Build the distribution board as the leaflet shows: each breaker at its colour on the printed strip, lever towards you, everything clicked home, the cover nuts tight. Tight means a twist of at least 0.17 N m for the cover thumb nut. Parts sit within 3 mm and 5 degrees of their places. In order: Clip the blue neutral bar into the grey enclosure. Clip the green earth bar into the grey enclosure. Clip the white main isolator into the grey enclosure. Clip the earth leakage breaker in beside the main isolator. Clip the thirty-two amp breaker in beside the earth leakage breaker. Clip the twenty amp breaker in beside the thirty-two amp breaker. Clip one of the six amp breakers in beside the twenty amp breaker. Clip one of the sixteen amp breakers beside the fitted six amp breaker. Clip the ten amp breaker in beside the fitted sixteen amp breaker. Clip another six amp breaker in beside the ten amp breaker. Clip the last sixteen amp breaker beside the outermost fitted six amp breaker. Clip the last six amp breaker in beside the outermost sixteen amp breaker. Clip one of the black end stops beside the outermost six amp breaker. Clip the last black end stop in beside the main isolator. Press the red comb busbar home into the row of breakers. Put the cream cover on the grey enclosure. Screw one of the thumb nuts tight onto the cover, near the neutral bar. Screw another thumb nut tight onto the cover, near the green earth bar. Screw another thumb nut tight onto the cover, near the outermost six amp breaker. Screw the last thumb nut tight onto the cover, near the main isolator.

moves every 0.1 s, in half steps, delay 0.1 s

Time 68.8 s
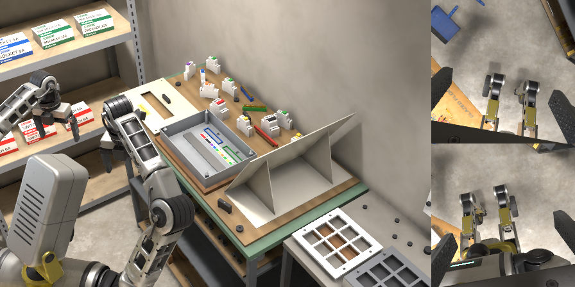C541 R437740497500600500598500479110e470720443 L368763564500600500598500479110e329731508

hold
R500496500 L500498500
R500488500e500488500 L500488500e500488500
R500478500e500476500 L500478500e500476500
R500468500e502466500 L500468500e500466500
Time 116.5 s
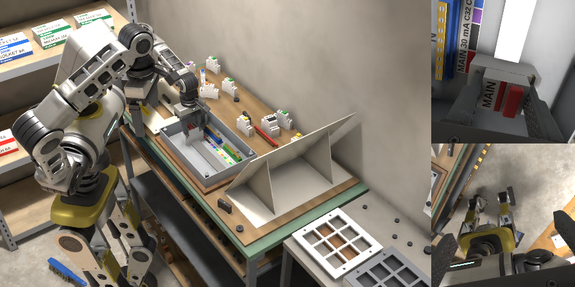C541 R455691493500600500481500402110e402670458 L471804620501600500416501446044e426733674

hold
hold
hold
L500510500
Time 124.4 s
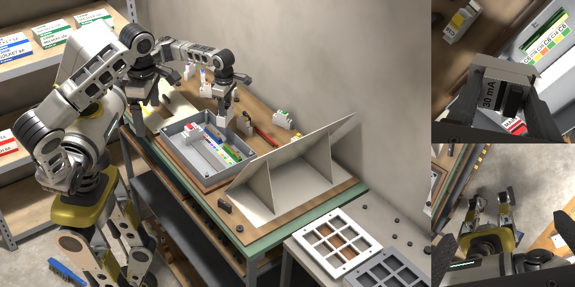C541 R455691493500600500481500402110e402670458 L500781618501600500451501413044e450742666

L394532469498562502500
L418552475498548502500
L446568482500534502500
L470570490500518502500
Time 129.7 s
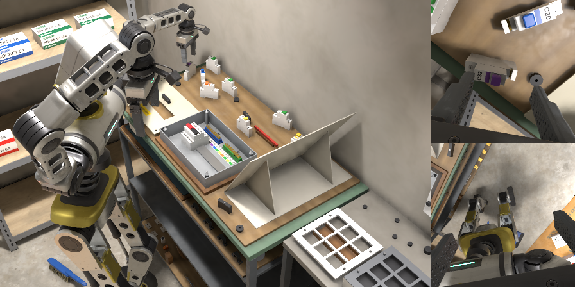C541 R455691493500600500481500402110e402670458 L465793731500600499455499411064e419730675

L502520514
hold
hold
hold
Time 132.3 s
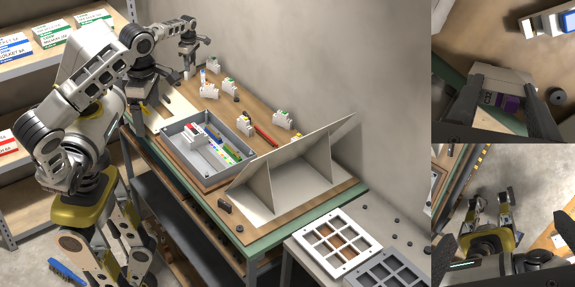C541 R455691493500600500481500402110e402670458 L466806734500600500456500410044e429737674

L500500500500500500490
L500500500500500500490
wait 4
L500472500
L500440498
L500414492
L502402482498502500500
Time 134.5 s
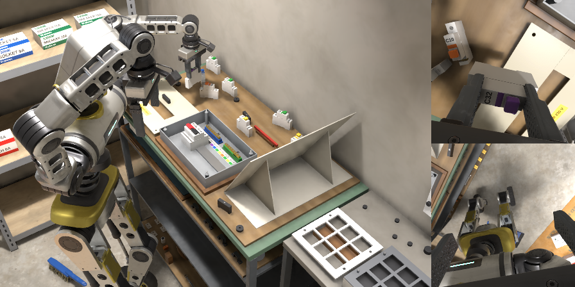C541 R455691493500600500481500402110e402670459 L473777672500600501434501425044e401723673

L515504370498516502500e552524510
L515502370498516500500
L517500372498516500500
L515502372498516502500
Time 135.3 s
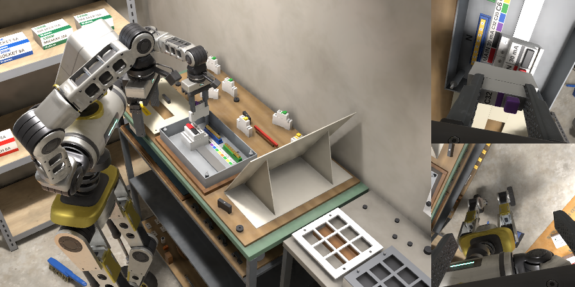C541 R455691493500600500481500402110e402670459 L480778617500600501419500441044e436737672

L506566454
L500582484
L498580498
L500566502
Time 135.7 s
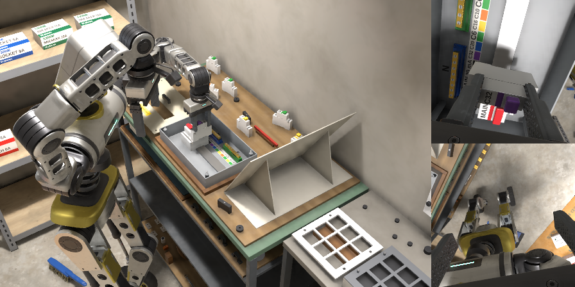C541 R455691493500600500481500402110e402670459 L481791605499600500417500445044e446744667

L502538502
L500512500
hold
hold
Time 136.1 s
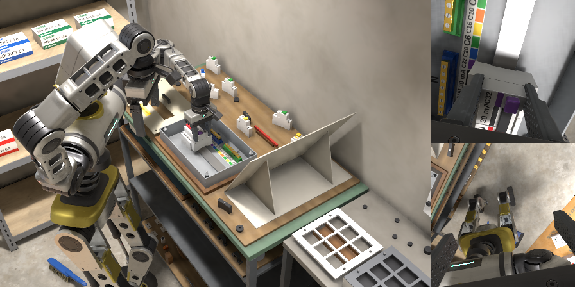C541 R455691493500600500481500402110e402670459 L481801605500600500417500445044e445746668

L500500500500502500500
hold
L498504502
L494512506
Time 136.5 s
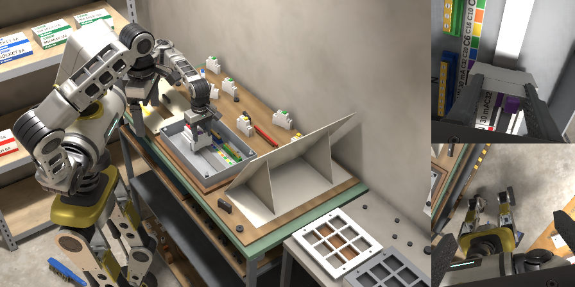C541 R455691493500600500481500402110e402670459 L481801605500600500416500445044e445746668

L494518508
L496520506
L500522502
L500524500
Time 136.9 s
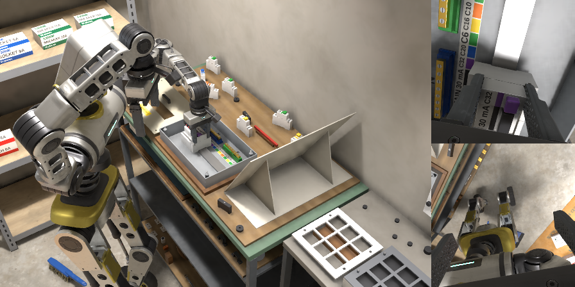C541 R455691493500600500481500402110e402670459 L480804606500600500416500445044e443746668

L500530500e502502498
L500530500500500500500e502498500
Le500504500
hold
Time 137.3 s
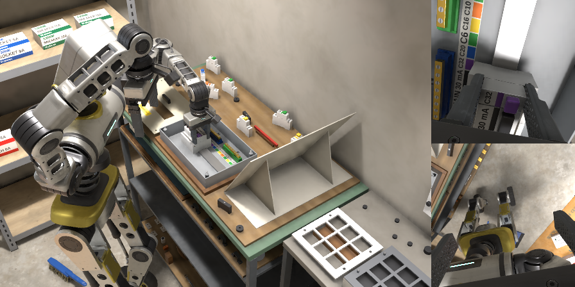C541 R454691493500600500481500402110e402670458 L480805606500600500416500445044e444745668

hold
hold
L500512500
L500500500
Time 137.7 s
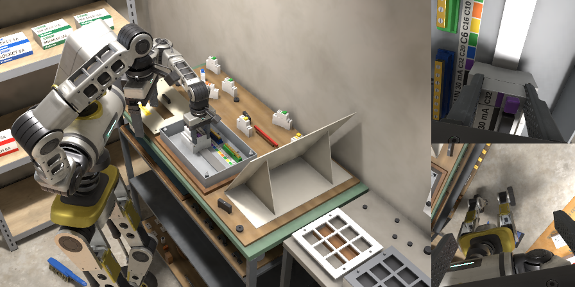C541 R455691493500600500481500402110e402670458 L480805606500600500416500445044e444745668

L500496500
hold
hold
hold
L502496500500500500511
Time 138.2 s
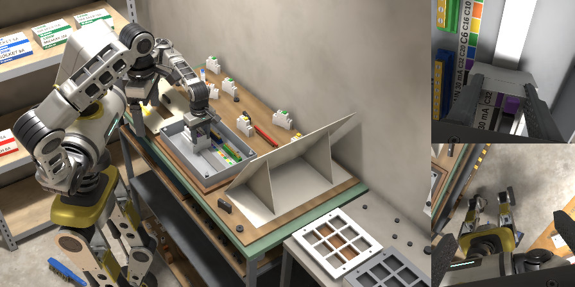C541 R455691493500600500481500402110e402671459 L480805606500600500416500445044e444745668

hold
L500494500
L498472504500498500500
L498446510500490500500
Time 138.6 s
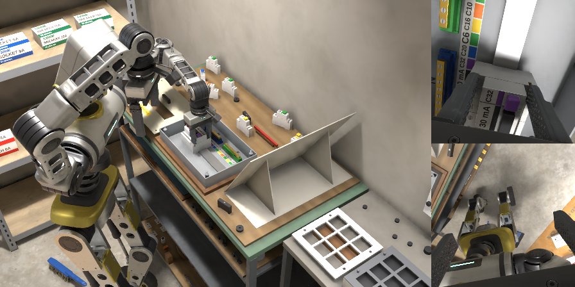C541 R455691493500600500481500402110e402670459 L480803606500600500416500445055e444745668

L500428526500470500500
L500426546500448500509
L499442566500428500500
L499464578500414500500
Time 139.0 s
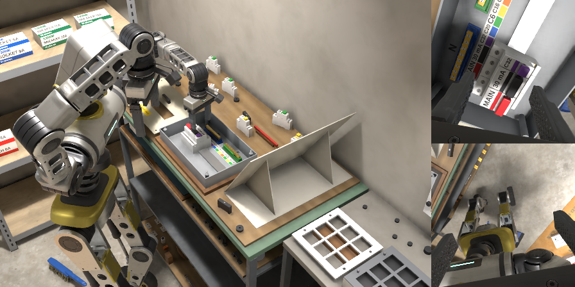C541 R455691493500600500481500402110e402670459 L480788614500600500436500424064e439740671

L499482584500408500500
L499494584500408500500
L499500584500408500500
L499500582500408500500e448478502
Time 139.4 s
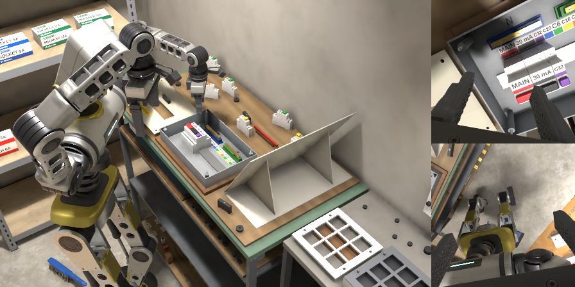C541 R455691493500600500481500402110e402670459 L480784632500600500499500400064e423731674

L499500582502408500500
L501500582502408500500
L499502584500408500500
L499500584500408500500
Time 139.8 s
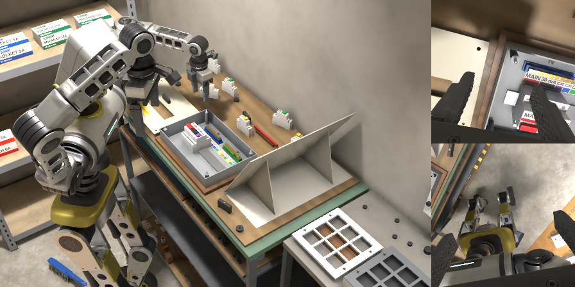C541 R455691493500600500481500402110e402670458 L480784650500600500565500424064e413726675

L499500582500408500500
L501500582500408500500
L501500582502408500500e492496498
L499500582502408500500e496502500
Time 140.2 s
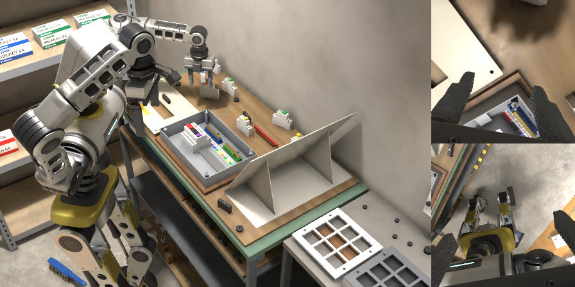C541 R455691493500600500481500402110e402670458 L480784669500600499599500484064e408723674

L499500584500408500500
L501500584500408500500
L499502582502408500500
L499502582502408500500
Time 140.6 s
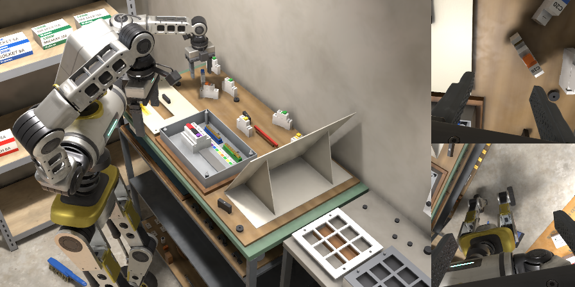C541 R455691493500600500481500402110e402670458 L480784687499600499586501552064e409723674

L499502582502408500500
L501508582500408500500
L501520582502408500500
L501536576502414500500
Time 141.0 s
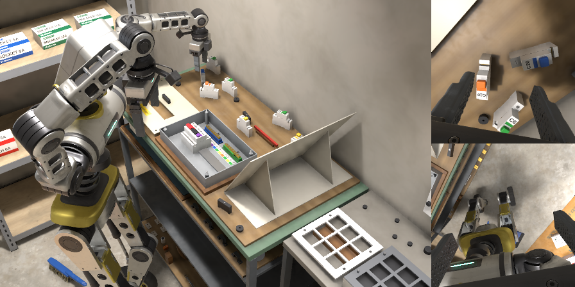C541 R455691493500600500481500402110e402670458 L479786705500600499532501595064e414724674

L500550554502440500500
L500556532502466500500
L500536514502484498500
hold
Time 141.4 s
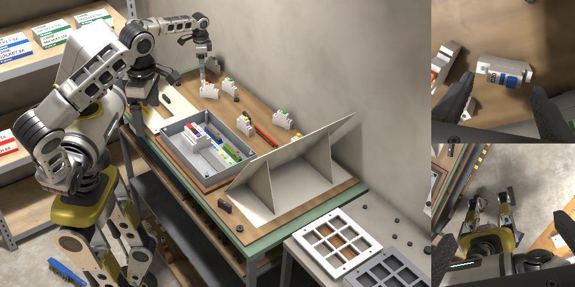C541 R455691493500600500481500402110e402670458 L479796716500600500492500600064e421729675

hold
hold
L502522500500502502500
L502542500
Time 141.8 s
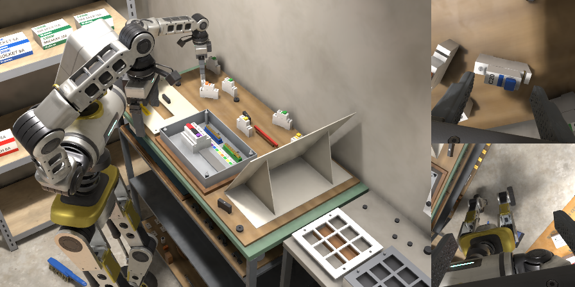C541 R455691493500600500481500402110e402670458 L479797716500600500491500600064e421729675

L502548498
L500540500
L500522500
L500506500
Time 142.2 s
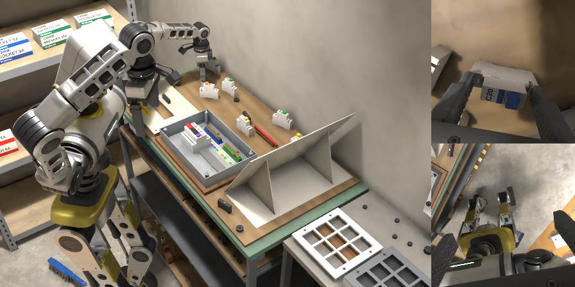C541 R455691493500600500481500402110e402670458 L480806716500600500492500600064e424731674

hold
L498500500500500500490
hold
L500500500
hold
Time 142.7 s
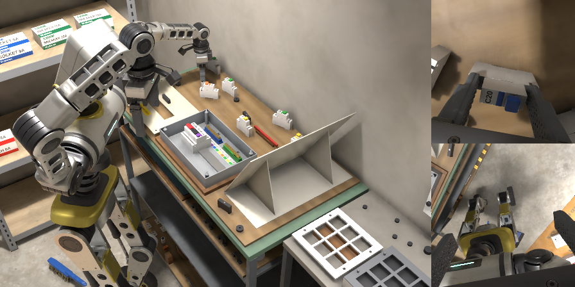C541 R455691493500600500481500402110e402670458 L479806716500600500492500600054e424731674

L500500500500500500460
L500500500500500500460
L500500500500500500490
L500500500500500500490
L500500500500500500490
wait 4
L500470500
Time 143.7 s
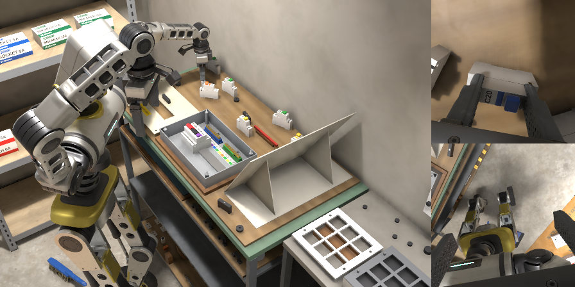C541 R455691493500600500481500402110e402670458 L479806716500600500492500600044e424731674

L500438500
L500412498500502500500
L502400492500508500500
L502398476500526500500e476490500
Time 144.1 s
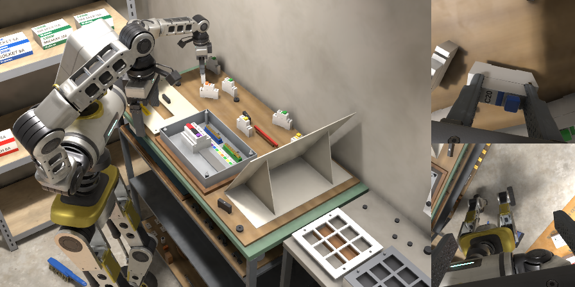C541 R455691493500600500481500402110e402670458 L479795715500600500492500600044e421729675

L502408456500548500500e472488500
L501432434500568500500
L501458420498584500500
L503480414498590500500
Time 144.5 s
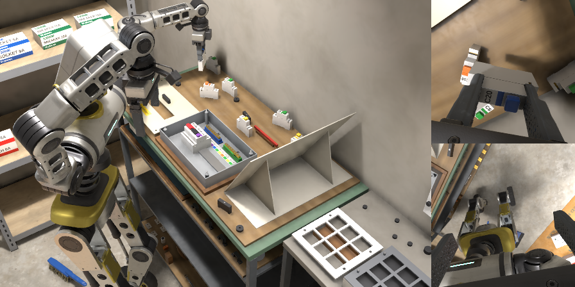C541 R455691493500600500481500402110e402670458 L480775706500600501526499597044e415725675

L505494414498592500500
L505500414498592502500
L503500414498592502500
L503500412500592500500
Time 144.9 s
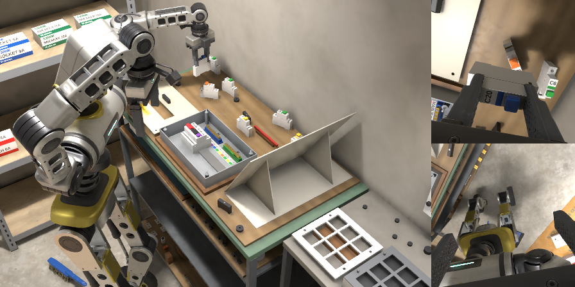C541 R455691493500600500481500402110e402670458 L480773688500600501582500558044e410723674

L503500414500590500500
L503500414498590500500
L505500414498592500500e510518504
L505500414498592500500
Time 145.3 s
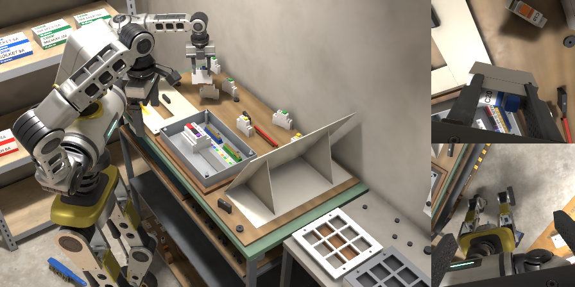C541 R455691493500600500481500402110e402670458 L481773669500600501600500492044e409723674

L503500414500592500500
L503500414500590500500
L503500414500590502500
L503500414498592502500
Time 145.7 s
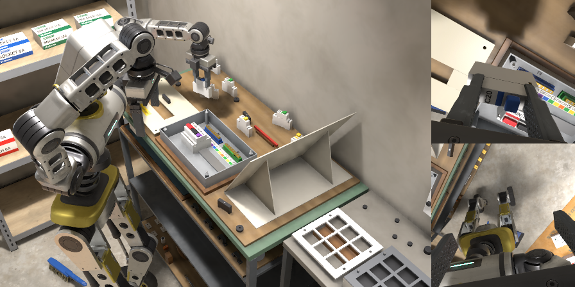C541 R455691493500600500481500402110e402670458 L482773650501600501571500429044e414727675

L503500416498592500500
L503500416500590500500
L503500414500590500500
L503500414500592500500
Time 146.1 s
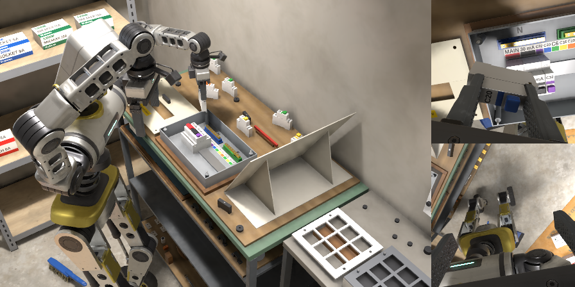C541 R455691493500600500481500402110e402670458 L482773631501600500509500400044e426732674

L503500414500592500500
L503508416500590502500
L503518420500586502500
L501542434498568500500e550526472
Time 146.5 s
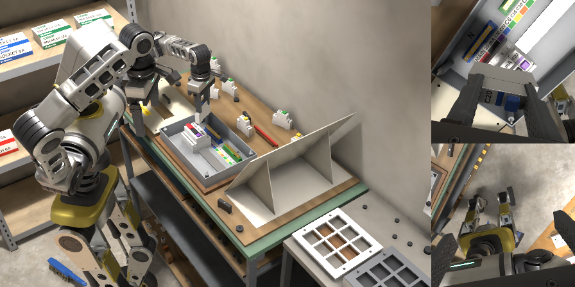C541 R455691493500600500481500402110e402670458 L483774612500600500443500418044e444740669

L502566454498548500500e524522484
L500582478500526500500e502518498
L500588494e490518504
L500578500
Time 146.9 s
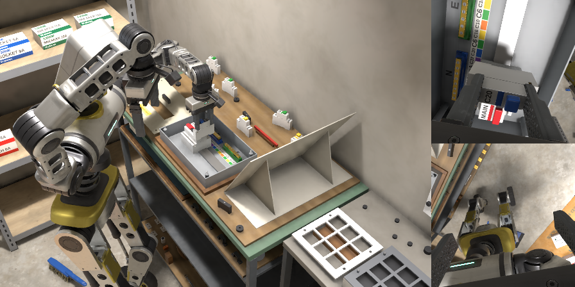C541 R455691493500600500481500402110e402670458 L483787601500600500416500446044e451746664

L500564500
L500536500
hold
L500500500
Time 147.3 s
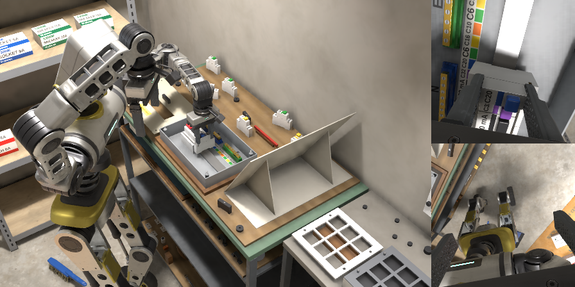C541 R455691493500600500481500402110e402670459 L483801601500600500416500446044e449749665

hold
hold
hold
L498498502
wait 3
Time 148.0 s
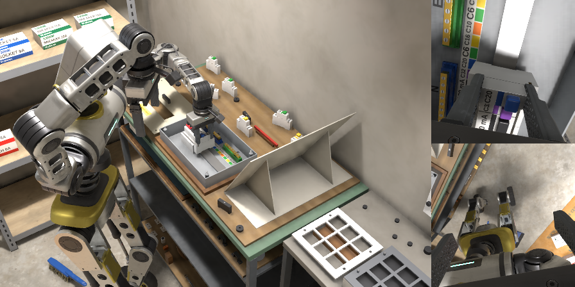C541 R455691493500600500481500402110e402670459 L483801602500600500416500446044e449749665

L496508504
L492516508
L494520506
L498522502
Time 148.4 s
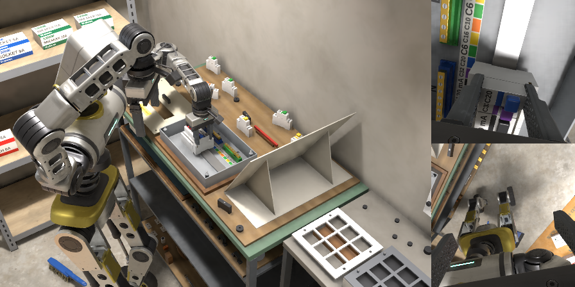C541 R455691493500600500481500402110e402670459 L482803603500600500416500446044e448749666

L500524500
L500524500
L500526500
hold
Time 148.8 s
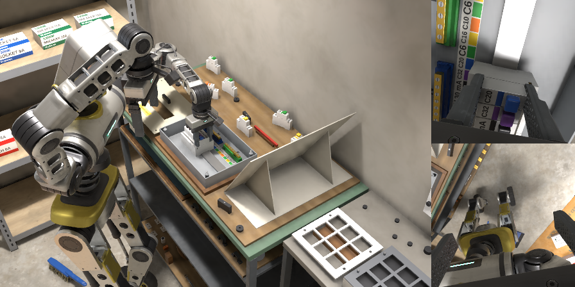C541 R454691493500600500481500402110e402670459 L482805603500600500416500446044e447749666

hold
L500510500
L500498500
L500494500
hold
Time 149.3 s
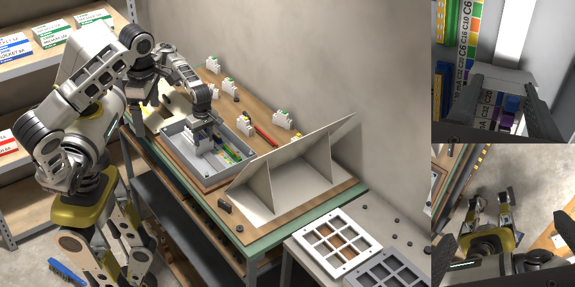C541 R455691493500600500481500402110e402671458 L482805603500600500416500446044e447749666

hold
hold
L500494500500500500511
hold
hold
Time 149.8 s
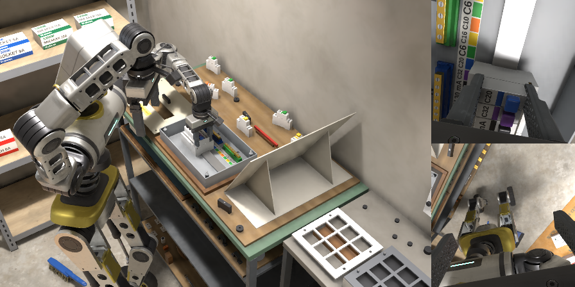C541 R455691494500600500481500402110e402670459 L482805603500600500416500446055e447749666

L500502500
L500498500
L500474502500498500500
L502446508500496500500
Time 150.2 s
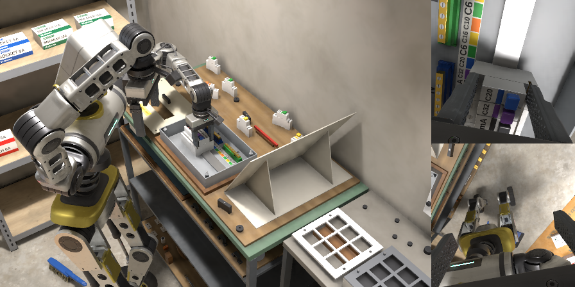C541 R455691493500600500481500402110e402670459 L482803603500600500416500446055e447749666

L506428526500488500500
L512424548500476500509
L521440576500462500500
L527462602500450500500
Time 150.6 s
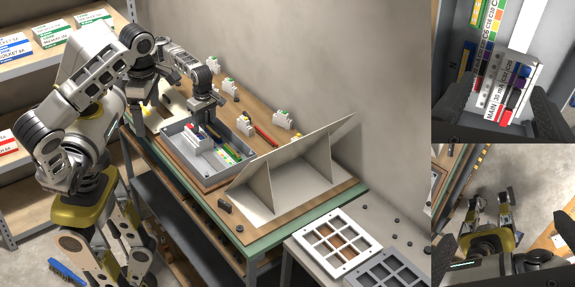C541 R455691493500600500481500402110e402670459 L485788610501600500424500435064e444743668

L531482616500442502500
L533494620500440502500
L533500620502440500500
L533500622502440498500
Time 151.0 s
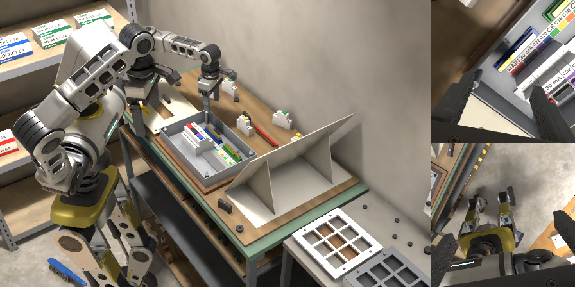C541 R455691493500600500481500402110e402671459 L492784636500600499459499409064e431735673

L533500622500440498500
L533500620500438500500
L533502620502440500500
L533502620502440500500
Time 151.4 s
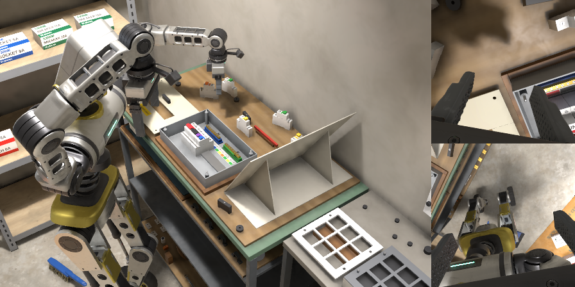C541 R455691493500600500481500402110e402670459 L499784662500600499504499400064e427732674

L533504620502440500500
L535508618502440500500
L533522610502444500500
L529540594502454500500
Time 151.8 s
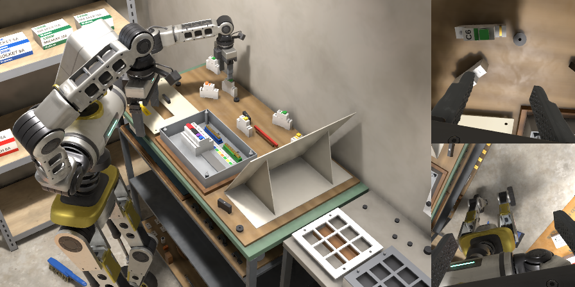C541 R455691493500600500481500402110e402670459 L506785689500600500548499412064e434737672

L519554562502470500500
L510556530502484500500e526512490
L506536510
L504512502
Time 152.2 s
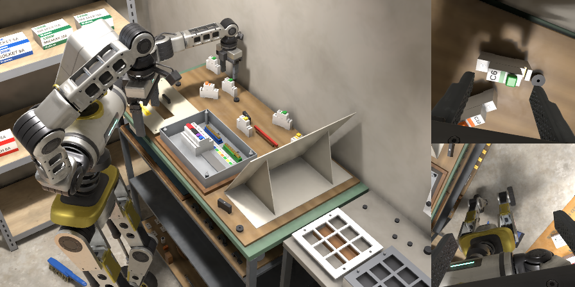C541 R455691494500600500481500402110e402670459 L509796701500600500565500424064e444743669

hold
hold
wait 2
L502520498500498500500
L502542498
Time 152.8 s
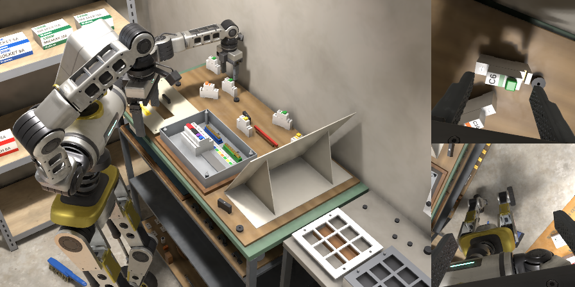C541 R455691493500600500481500402110e402670458 L509796700500600500565500424064e444743668

L500548500
L500540502
L500524500
hold
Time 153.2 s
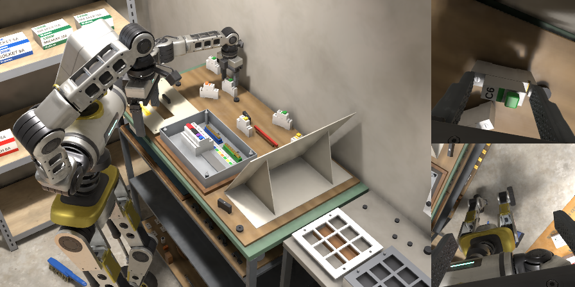C541 R455691493500600500481500402110e402670459 L509805701500600500565500424064e445745668

hold
L500498500500500500490
hold
hold
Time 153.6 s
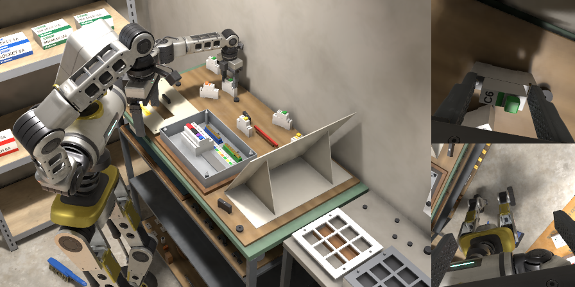C541 R455691493500600500481500402110e402670458 L509806700500600500565500424054e445745668

L500500500500500500460
L500500500500500500460
L500500500500500500490
L500500500500500500490
L500500500500500500490
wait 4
L500470500
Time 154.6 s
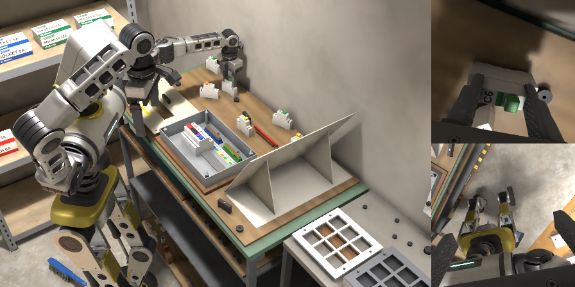C541 R455691493500600500481500402110e402670459 L509806700500600500565500424044e445745668

L500438498
L498412492500504498500
L496400480500510500500
L490406454500522500500
